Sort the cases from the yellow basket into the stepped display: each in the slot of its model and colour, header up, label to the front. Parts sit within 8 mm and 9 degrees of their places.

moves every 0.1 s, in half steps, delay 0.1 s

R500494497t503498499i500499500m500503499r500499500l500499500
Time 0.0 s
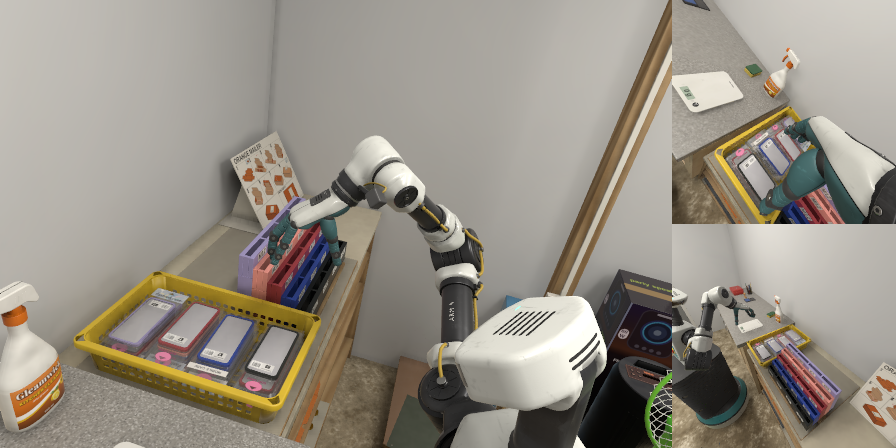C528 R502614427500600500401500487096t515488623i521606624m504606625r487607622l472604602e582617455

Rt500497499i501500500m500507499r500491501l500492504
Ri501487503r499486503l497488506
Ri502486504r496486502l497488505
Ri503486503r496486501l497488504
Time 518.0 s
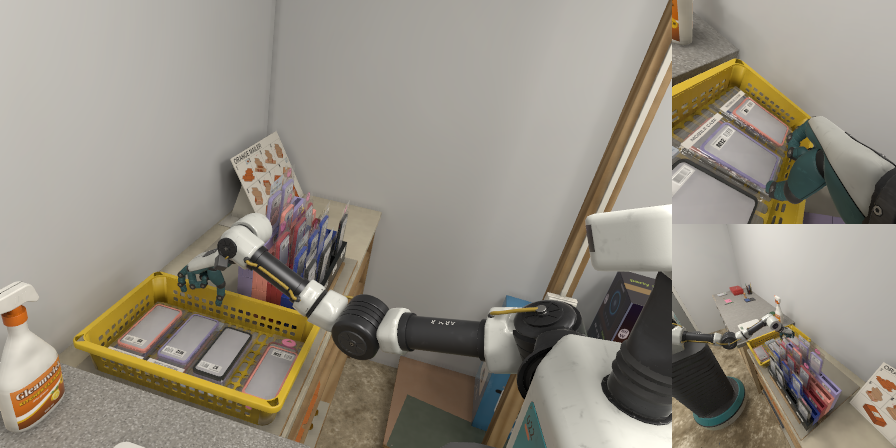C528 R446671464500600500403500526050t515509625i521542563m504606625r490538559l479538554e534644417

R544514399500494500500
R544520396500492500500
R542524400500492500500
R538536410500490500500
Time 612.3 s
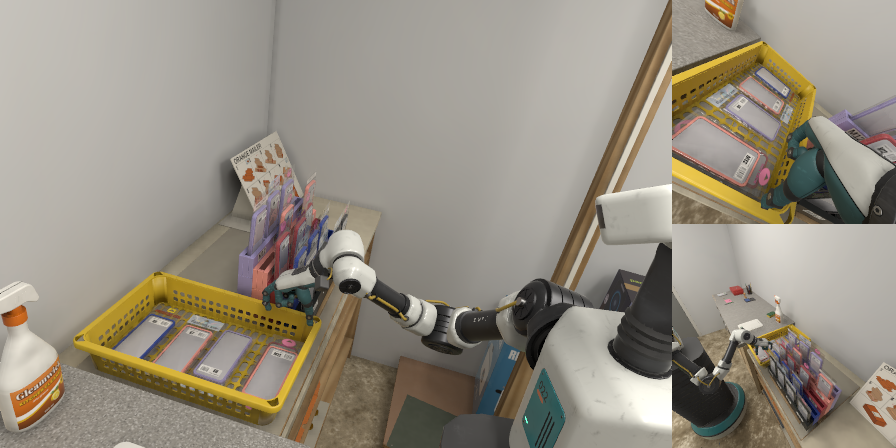C528 R495671456499600500404499526063t515493624i521542563m504600626r490538559l479538554e586666450

R435526518510492505500
R435540518512490508500
R445552514514488509500
R470556508
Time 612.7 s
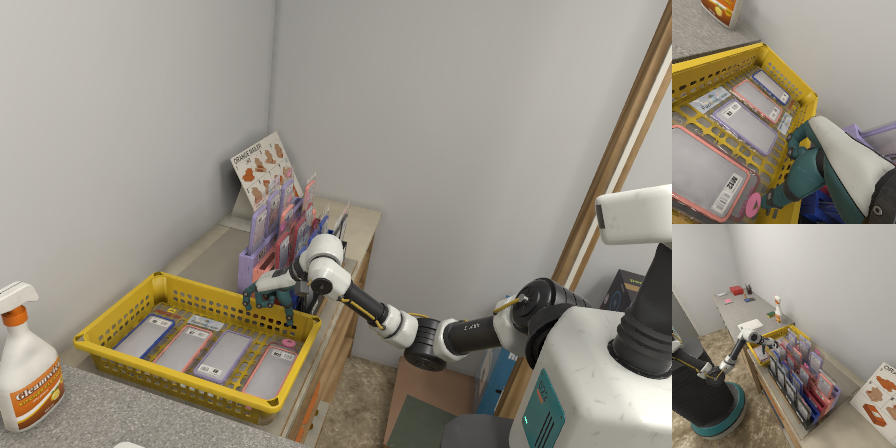C528 R483676460496600505402495521063t515494624i521542563m504600626r490538559l479538554e575670441

R489550502
R499542499
R501534499
R503526497
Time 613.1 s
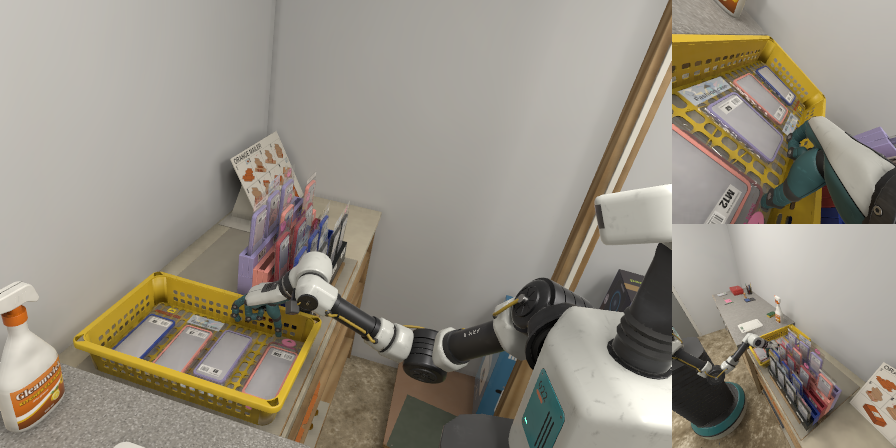C528 R478687462493599509402492517063t515494624i521542563m504600626r490538559l479538554e576673436

R502516496
R499508490
R495500486
R488496484
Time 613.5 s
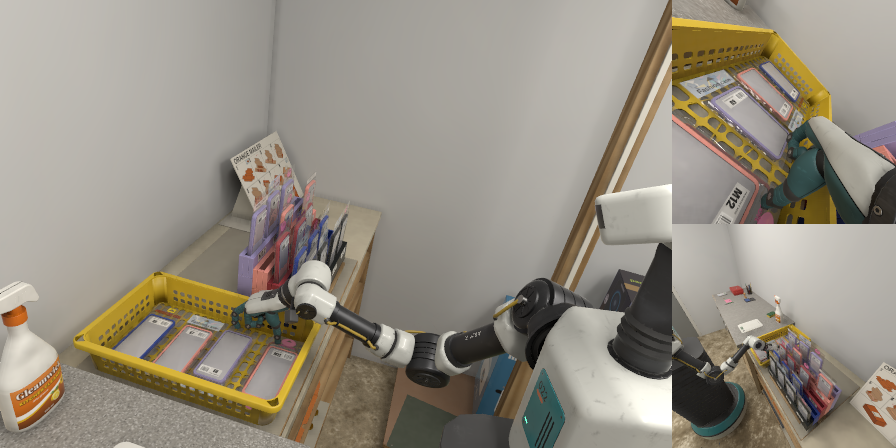C528 R478692461493599509402492517063t515494624i521542563m504600626r490538559l479538554e577675434

R482496486
R479496489
R481496490
R481496490
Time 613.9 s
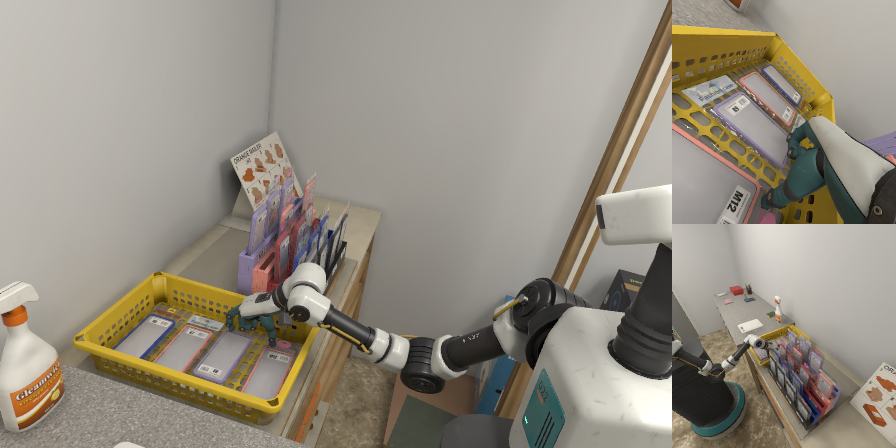C528 R475692459493599509402492517063t515493624i521542563m504600626r490538559l479538554e573675431

R483494493
R490488495
R503480495501498499500
R534484475499494490500
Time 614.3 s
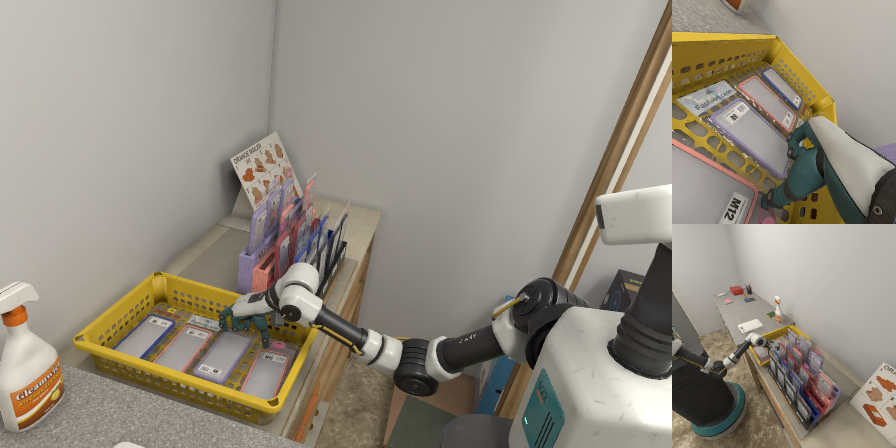C528 R471691458493599509402492517063t515493624i521542563m504600626r490538559l479538554e569674428

R566492454497490484500
R586498450496490487500
R587496462
R559502479
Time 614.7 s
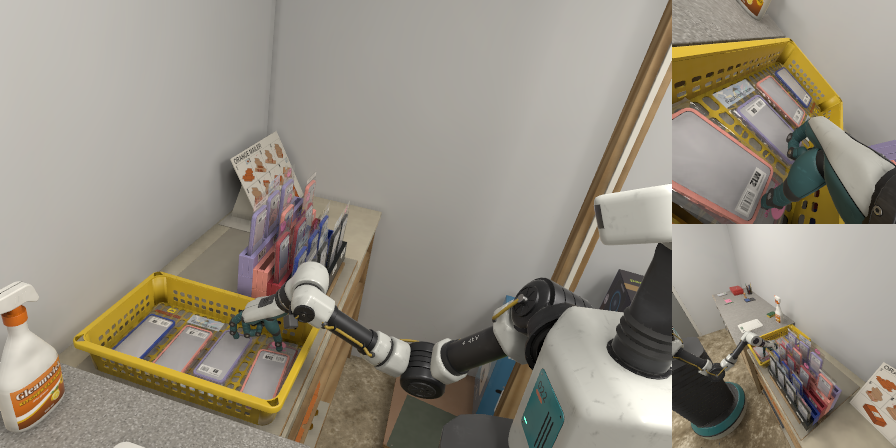C528 R482690451500600508401499512063t515493624i521542563m504600626r490538559l479538554e575677429

R530508492
R510512496
R503510497
R496506498
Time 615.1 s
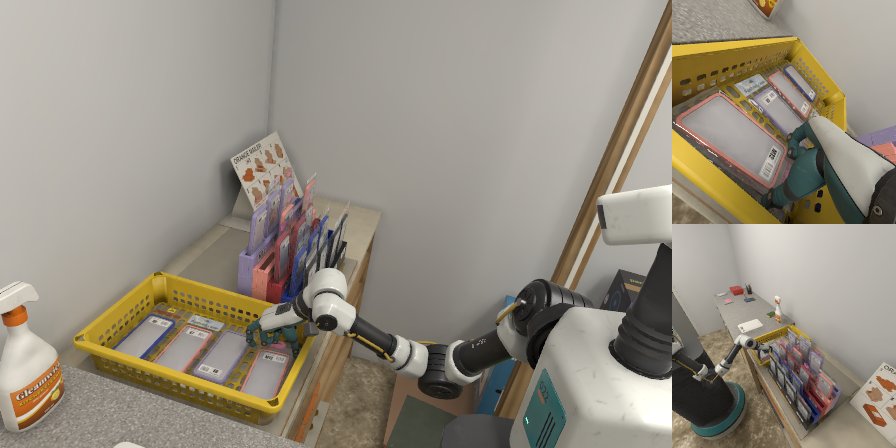C528 R490692448501600507401500511063t515493624i521542563m504600626r490538559l479538554e584679431

R490500501
R486496502
R483496502
R483496502
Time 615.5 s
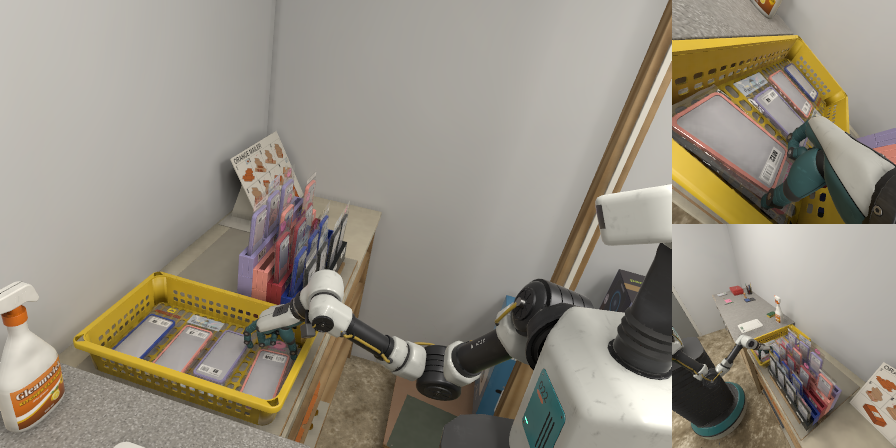C528 R488693449501600507401500511063t515493624i521542563m504600626r490538559l479538554e582679430

R484496501
hold
R499494499
R503484497
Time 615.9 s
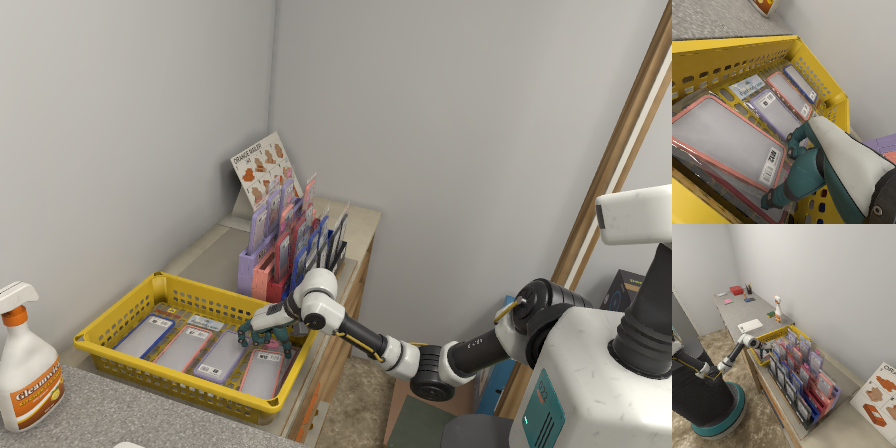C528 R485693449501600507401500511063t515493624i521542563m504600626r490538559l479538554e579678429

R506474500500500500500
R512464511497494500500
R523460523493486501500
R529460530490482501500
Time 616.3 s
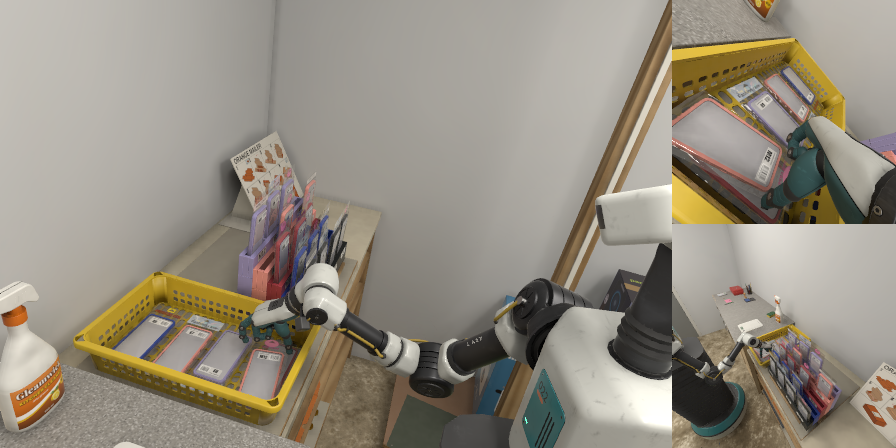C528 R486689450501600506401500510063t515493624i521542563m504600626r490538559l479538554e579677432

R529464530490482501500
R520476517493488501500
hold
hold
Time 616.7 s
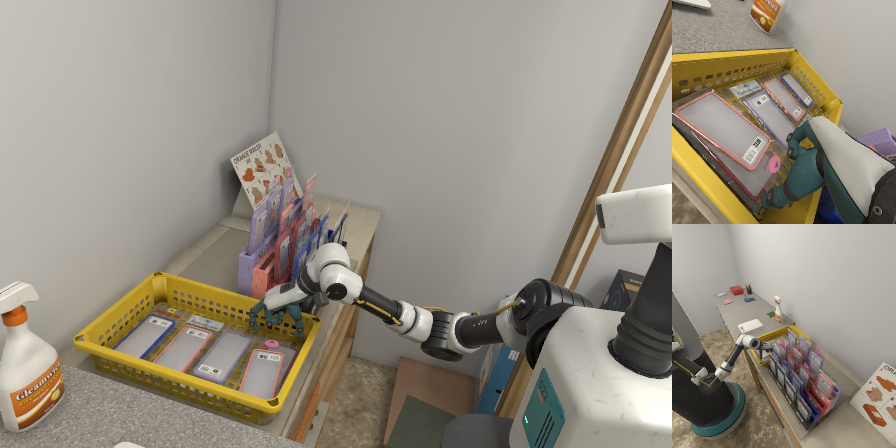C528 R491683456500600501400500499063t515493624i521542563m504600626r490538559l479538554e587667449

hold
hold
hold
hold
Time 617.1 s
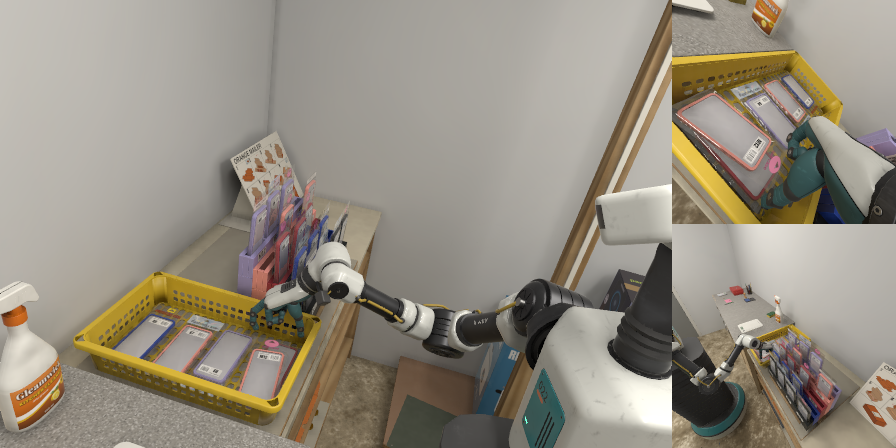C528 R491682455500600500400500498063t515493624i521542563m504600626r490538559l479538554e588667450

R503496500
hold
R501498499
hold
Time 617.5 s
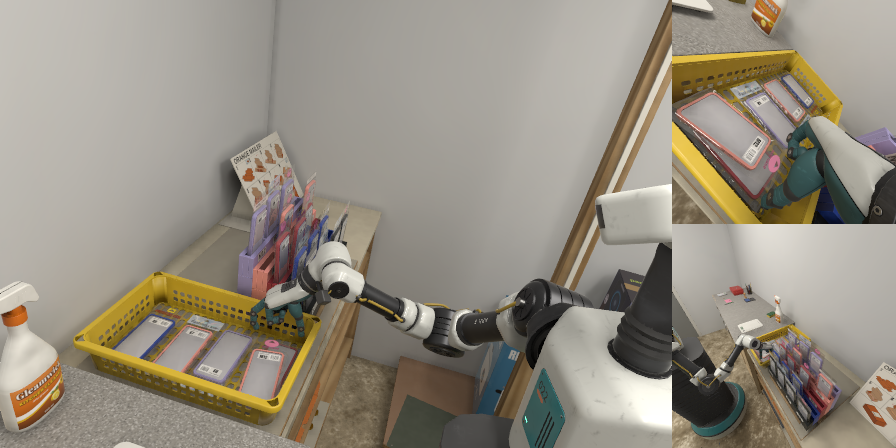C528 R491682456500600500400500499063t515493624i521542563m504600626r490538559l479538554e588667450

hold
hold
Rt499509500m500506500
hold
Rt500509500
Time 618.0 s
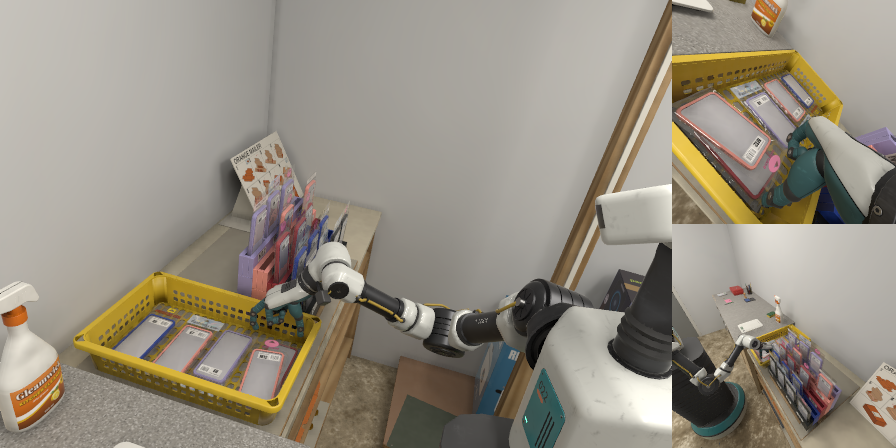C528 R491683456500600500400500499060t514498625i521542563m504603626r490538559l479538554e588667450

Rt501509500
hold
hold
hold
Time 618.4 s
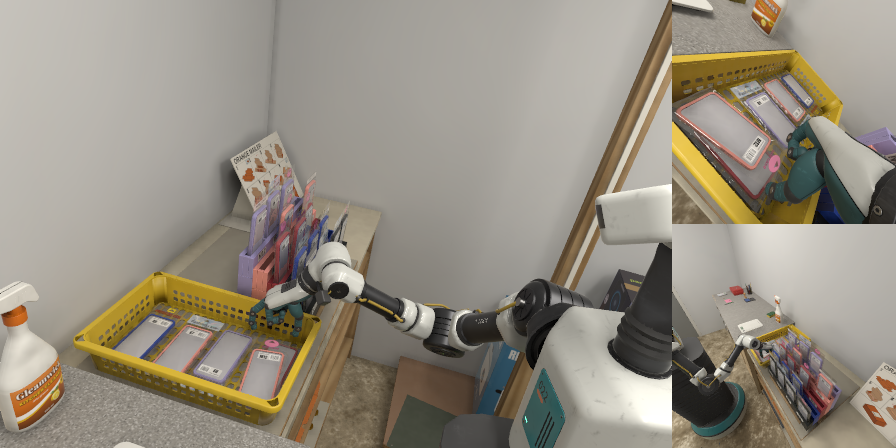C528 R491683456500600500400500499051t515508625i521542563m504606626r490538559l479538554e588667450

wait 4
R500496497
hold
hold
hold
R498508491
R495522488500502500500
R495534488
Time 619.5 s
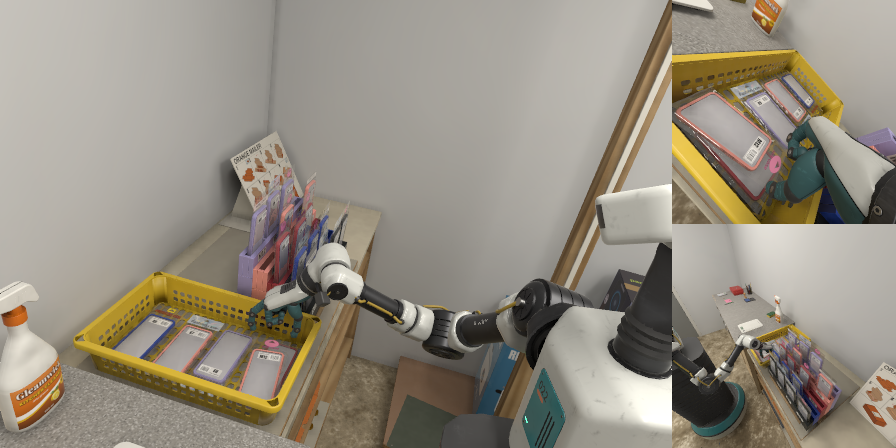C528 R491684455500600500400500499050t515509625i521542563m504606626r490538559l479538554e588668449

R499538496
R500534497
R501524499501500501500
R502514496
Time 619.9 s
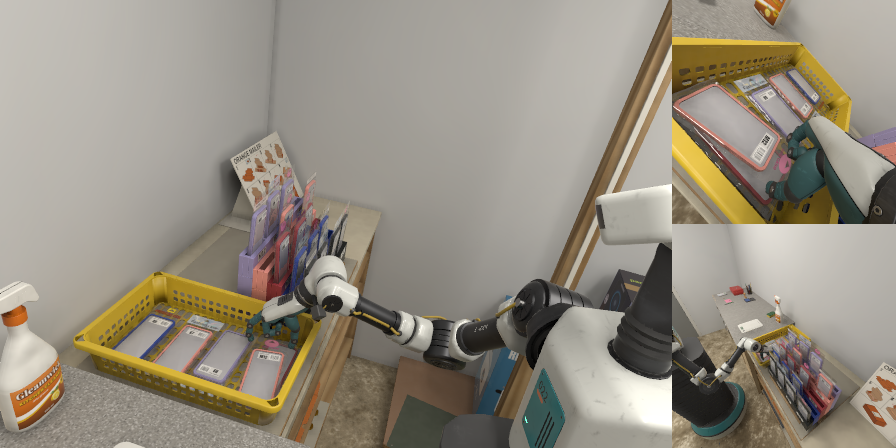C528 R490692455500600500400500499050t515509625i521542563m504606626r490538559l479538554e588671445

R501508499
hold
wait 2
Rm500489501
Rt499509499
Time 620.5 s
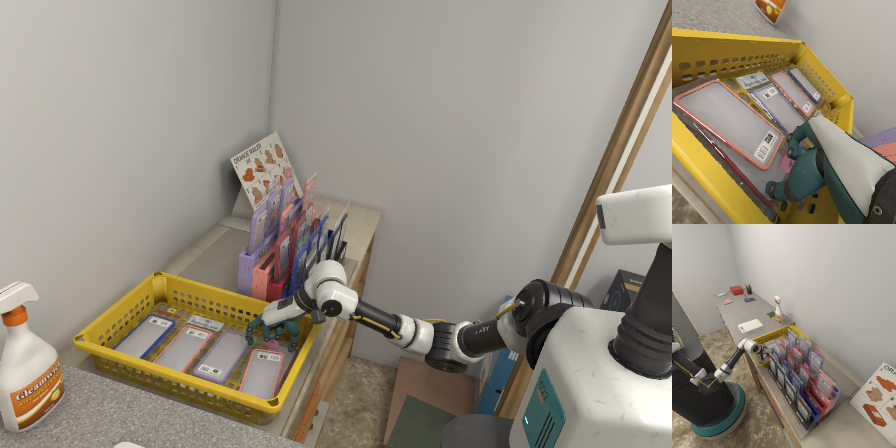C528 R490694455499600500400499499050t515509625i521542563m504606626r490538559l479538554e589672444

Rt499514499m500489501
Rt499518497m500489500
Rt500517497m500489500
Rt501516497m500489500
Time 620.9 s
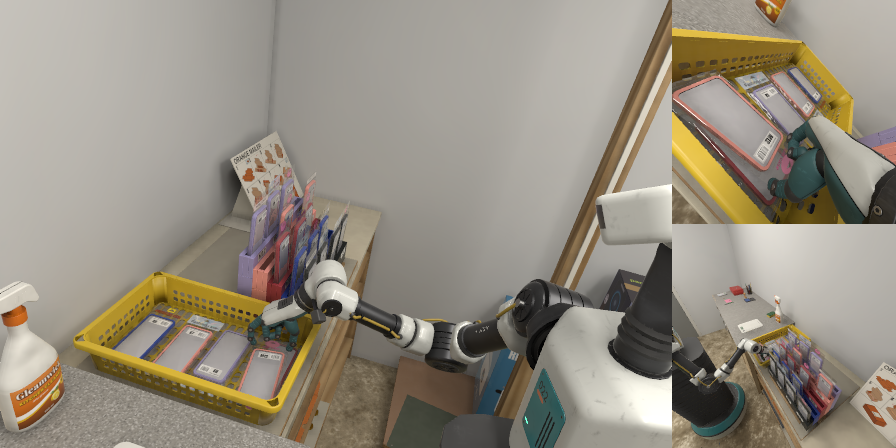C528 R490693455499600500400499499041t514515624i521542563m504599626r490538559l479538554e589672444

Rt502505500m500494500
Rt501492502m500496500
Rt501485503m500495500
Rt500486502m500495500
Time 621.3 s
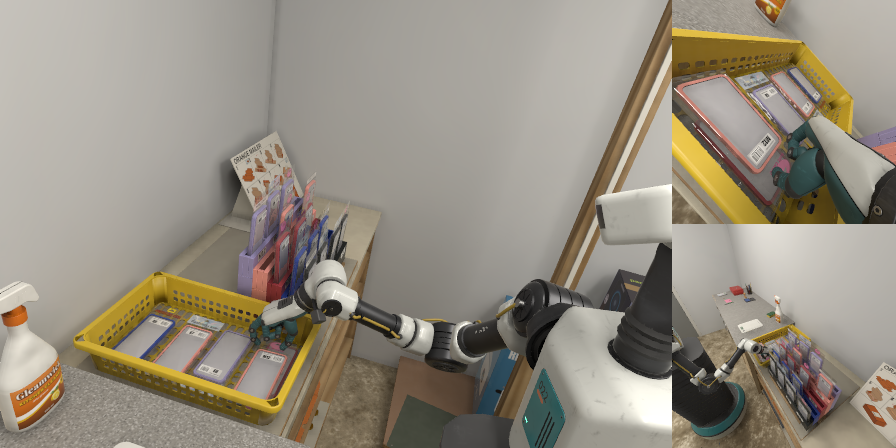C528 R490693455499600500400499499023t515527623i521542563m504589626r490538559l479538554e589672444

Rt500487501
Rt500489500
Rt500491500
R502492496t499495500
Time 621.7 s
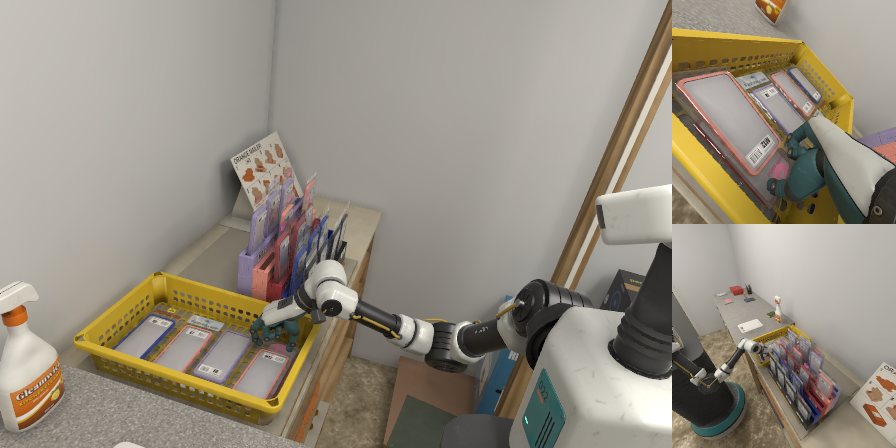C528 R490693455499600500400499499037t515511624i521542563m504584626r490538559l479538554e589672444

R502482496t499502500
R501478499t499509500
Rt500510500
Rt501506500
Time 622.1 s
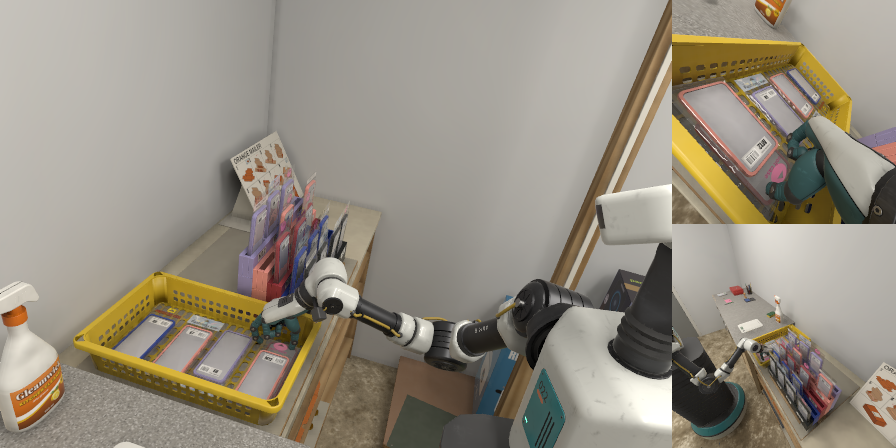C528 R490691455499600500400499499038t514510624i521542563m504584626r490538559l479538554e588672445

Rt501501500
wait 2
R500496497
hold
R500494497
hold
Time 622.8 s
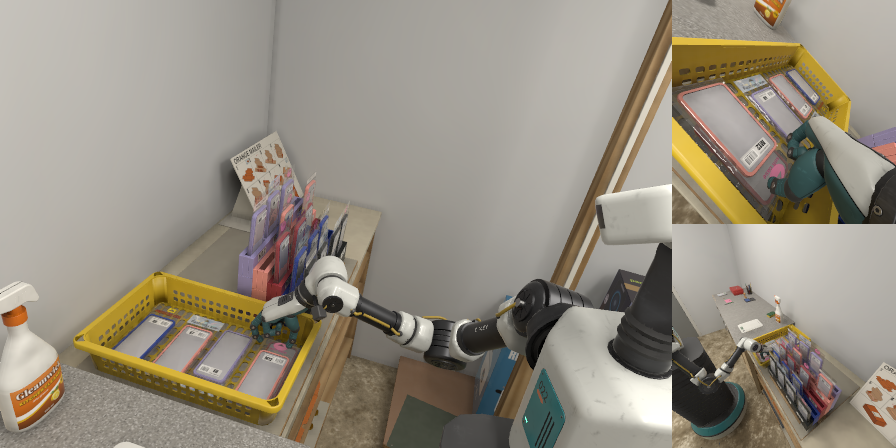C528 R490691455499600500400499499033t515515624i521542563m504584626r490538559l479538554e588671445

R500496497
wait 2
Rt500495500m500509500
Rm500511501
Rm501511500
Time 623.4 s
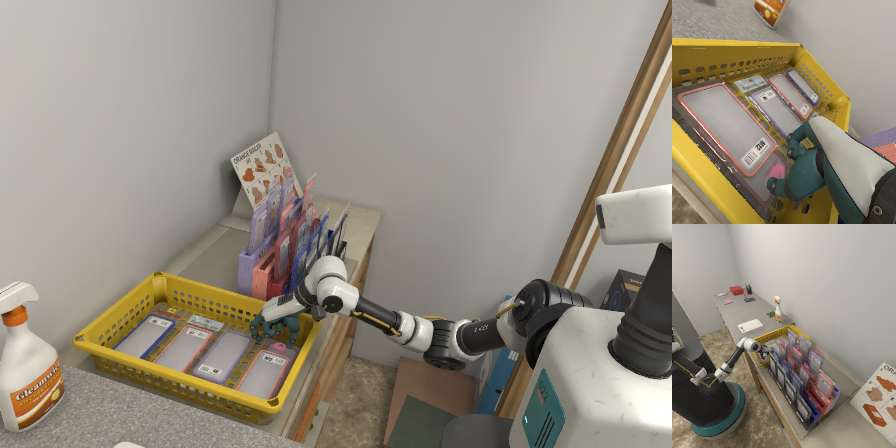C528 R490691454499600500400499499037t515513625i521542563m504588626r490538559l479538554e588671445

Rm500511500
Rm500511499
Rm500510499
hold
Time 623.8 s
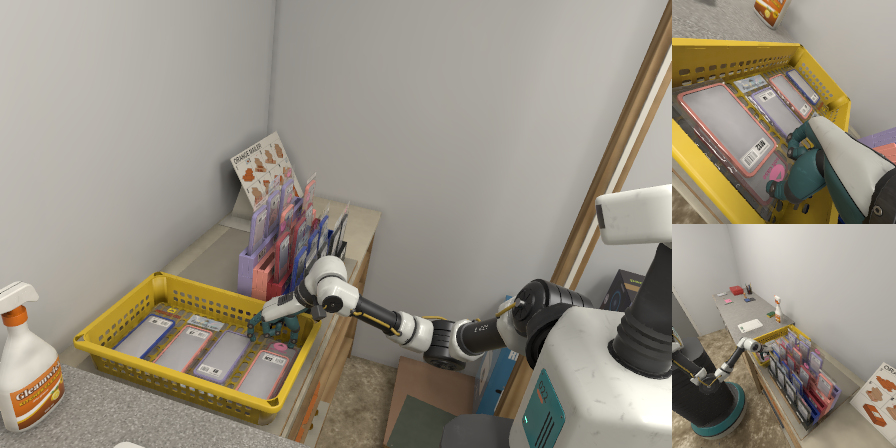C528 R490691454499600500400499499047t515510624i521542563m504602626r490538559l479538554e588671445

hold
hold
Rt500490501m500495500
Rt501491501
Rt501491500m500495500
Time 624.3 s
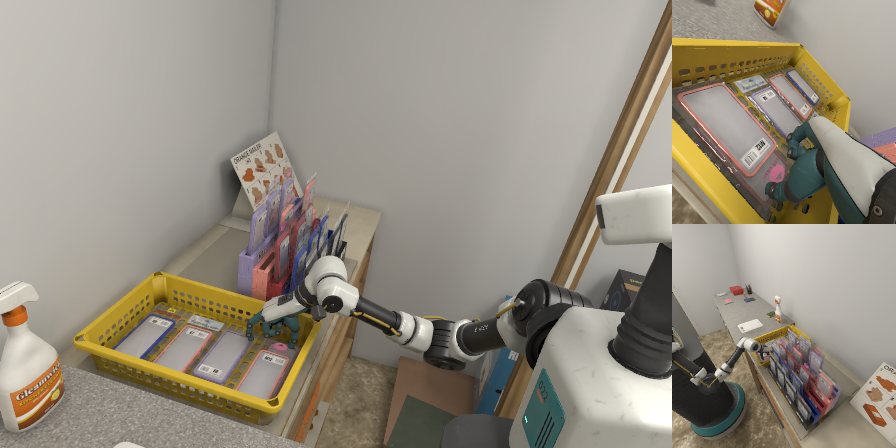C528 R490691455499600500400499499053t515505625i521542563m504604626r490538559l479538554e588671445

Rt500492499
hold
Rm500499500
Rt500498500
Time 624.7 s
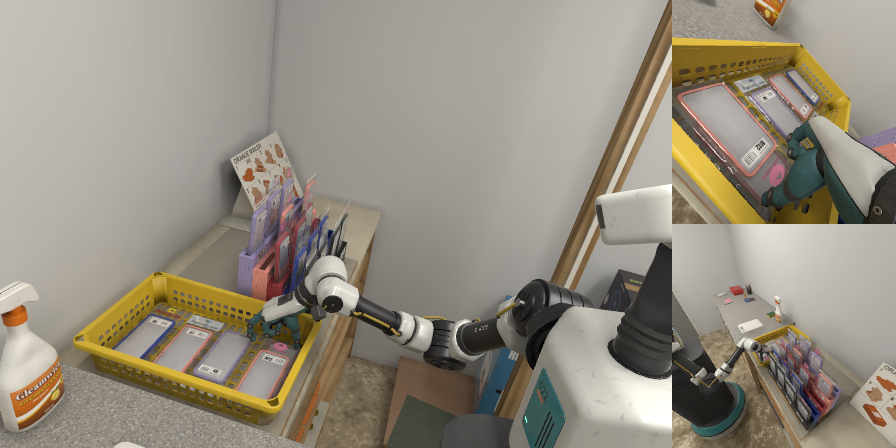C528 R490691455499600500400499499062t515495624i521542563m504600626r490538559l479538554e588671445

Rt500499500
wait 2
R498494491501504499500
R495490483504510499500
R493490471507518499500
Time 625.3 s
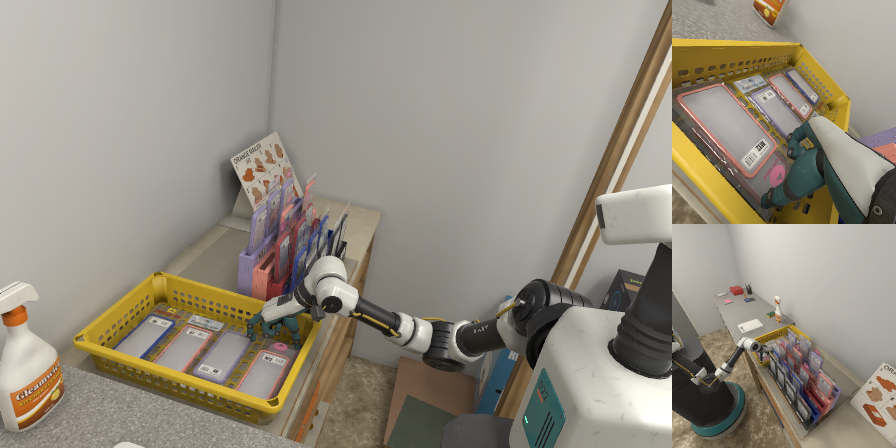C528 R490690454500600501400500501062t515494625i521542563m504600626r490538559l479538554e587672444

R493494466507522499500
R492498467507520499500
R494498473507516499500
R500502482504510499500
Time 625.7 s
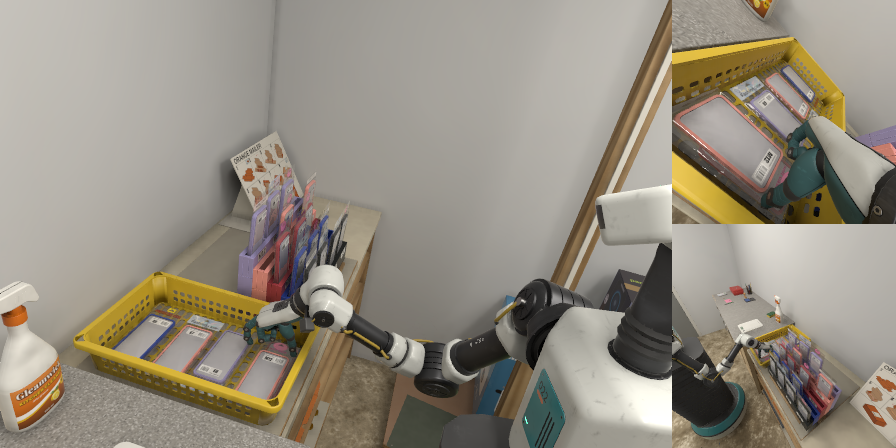C528 R488690448501600506401500515062t515494624i521542563m504600626r490538559l479538554e581678432

R506508492
R509512498
R506512497
R496506498
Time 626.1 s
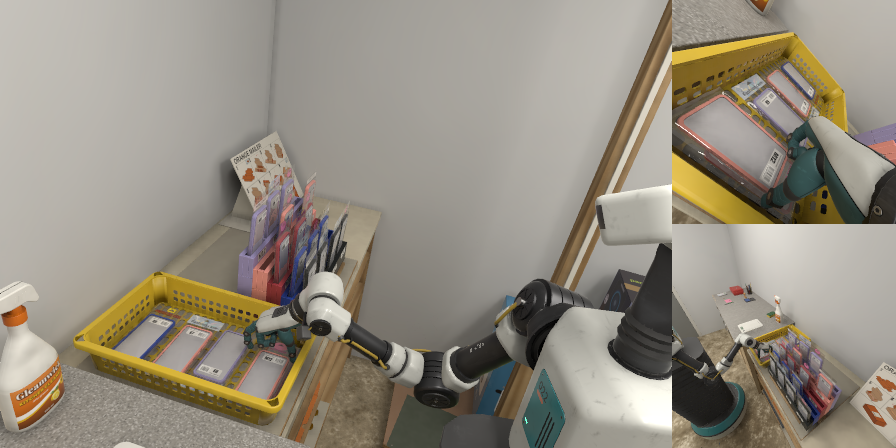C528 R489692447502600507402500518062t515494624i521542563m504600626r490538559l479538554e581680426

R489500499
R483496502
R484496503
hold
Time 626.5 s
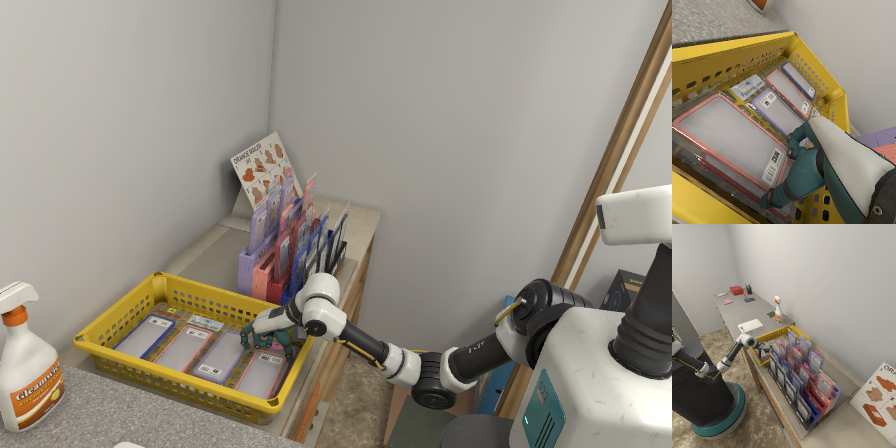C528 R486693447502600507402500518062t515494624i521542563m504600626r490538559l479538554e579680426

R499494499
R503484497
R504476499
R512474511497496503500
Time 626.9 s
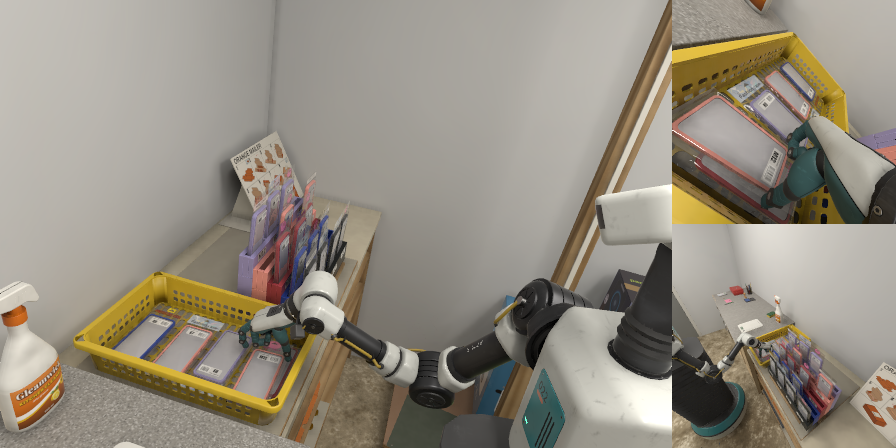C528 R486692448502600507402500518062t515494624i521542563m504600626r490538559l479538554e578680426

R521480521493490501500
R529486530491488502500
R528488528491488502500
R517492517493492501500
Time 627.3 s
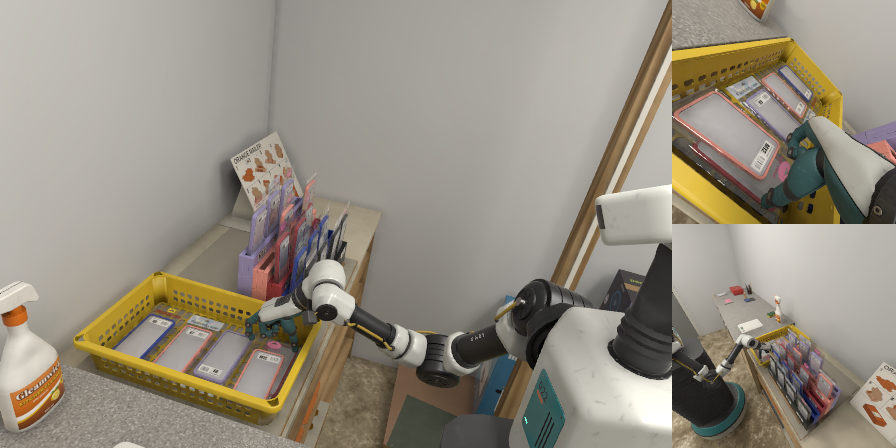C528 R490689452500600502401500512062t515494624i521542563m504600626r490538559l479538554e583676436

hold
hold
hold
R501498499
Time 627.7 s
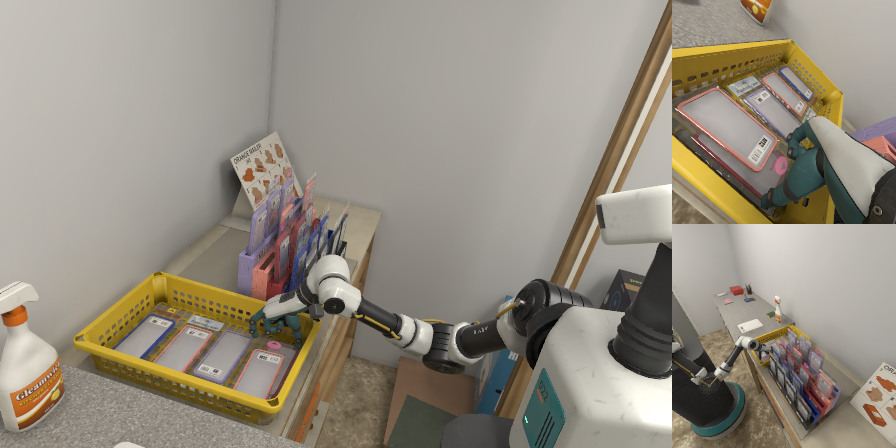C528 R491688453500600500400500509062t515494624i521542563m504600626r490538559l479538554e587673443

Rt499508500m500506500
hold
Rt499509500
Rt500509500
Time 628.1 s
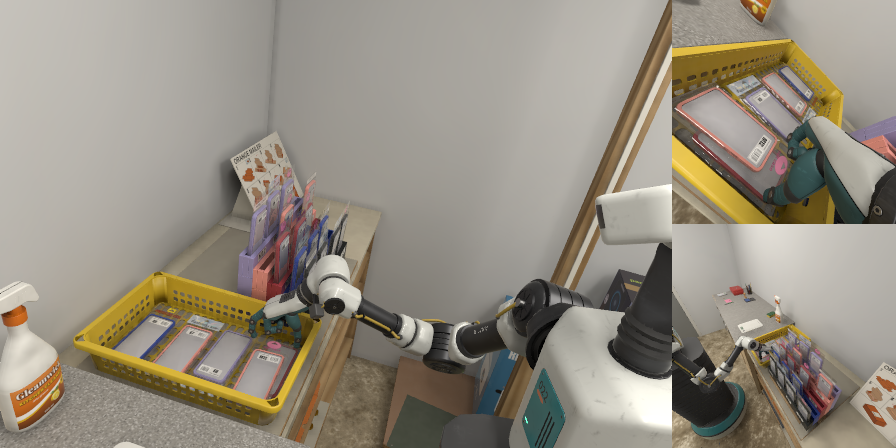C528 R491688454500600500400500509058t514501625i521542563m504605626r490538559l479538554e587673443

Rt501508500
hold
hold
hold
hold
